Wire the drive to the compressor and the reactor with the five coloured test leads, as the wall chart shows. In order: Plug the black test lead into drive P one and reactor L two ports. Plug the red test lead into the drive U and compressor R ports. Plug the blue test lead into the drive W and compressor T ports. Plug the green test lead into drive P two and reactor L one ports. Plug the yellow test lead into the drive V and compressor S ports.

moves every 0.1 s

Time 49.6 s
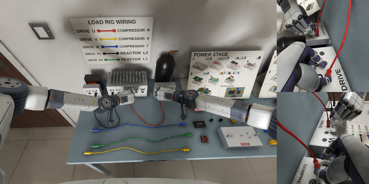C552 R533659369490565576401491495013t515527624i515566625m506543574r490541566l479539559e613588286 L486660364502564577400508496013t515473624i515434625m507456570r490460565l479461559e402576303 E500552

R513478474500521500500 L479477470500479500500i500500501m500500502l500500501
R516481467500529500500e519489485 L473482464500470500500i500501500m499500502e486497492
R519487465500532500500e513500484 L470488463500467500500e489513488
R520493465500534500500e506510485 L469494464500465501500m500500502e495521489
R521498467500534499500e500517487 L468497465500465501500e501525491
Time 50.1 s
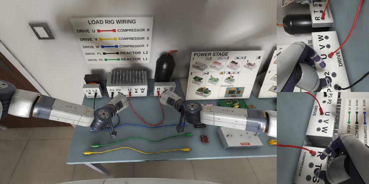C552 R541651356520565573406491534013t515527624i515566625m506543574r490541566l479539559e621585279 L474651350473564572410509457013t515473624i515434625m506456572r490460566l479461560e396576300 E500552

R521501468501534499500e494522490 L469501465500465501500e506528492
R522504468501534499500e490525493 L468503466500464500500m500500501e508530492
R522506469501534499500 L469506467500465500500e510530491
R522509470500534499500 L468509467500464500500e510530490
R521513471500534499500 L468512468500464501500
